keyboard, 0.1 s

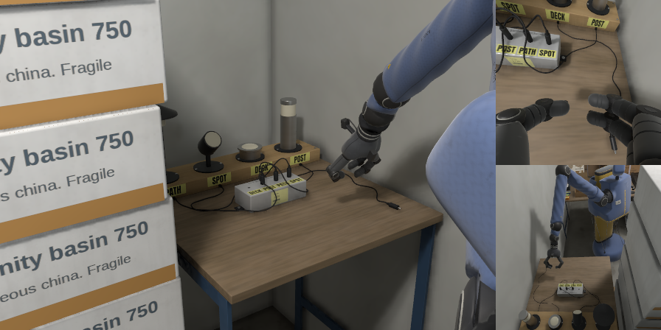R 266 567 1361, -16 84 52, 86 -13 49, 27, tips 0 -25 158, 15 24 160, -15 25 160. Base. Camera 671, -1 37 93, 100 2 0

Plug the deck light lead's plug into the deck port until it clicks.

> d15 f2 w1 k3 q1 l1 x1
